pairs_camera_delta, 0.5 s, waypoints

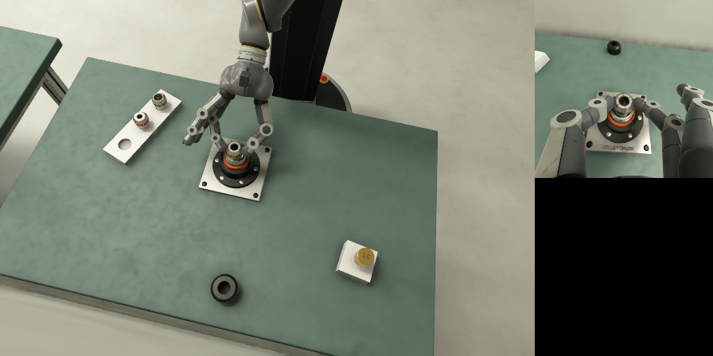R -71 -73 745, -21 95 21, -98 -21 0, 30, tips 0 -28 176, 30 95 176, 0 25 178, -30 96 176. Camera 765, 5 -40 -92

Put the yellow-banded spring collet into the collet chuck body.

position x=+0 y=+4 z=+13 grip=-15 thumb thumb_x=+0 thumb_y=+10 thumb_z=-3 index index_x=+0 index_y=+0 index_z=+0 middle middle_x=+0 middle_y=-17 middle_z=-5 ring ring_x=+0 ring_y=+0 ring_z=+0
